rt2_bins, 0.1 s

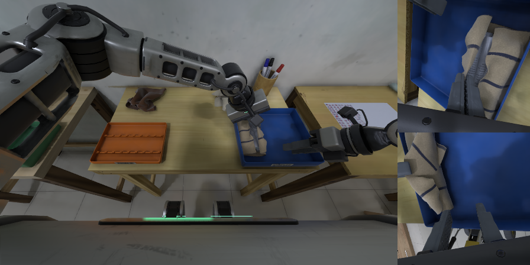R 300 -293 70, 26 48 -84, 0 -87 -50, 38. L 391 -198 82, 0 -58 -81, 0 81 -58, 2. Base. Head 0 56. Camera 111 0 444, 56 0 -83, 0 -100 0

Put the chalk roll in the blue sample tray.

0 128 128 128 128 128 128 168 128 129 128 126 128 128 255 128 128 128 128 128
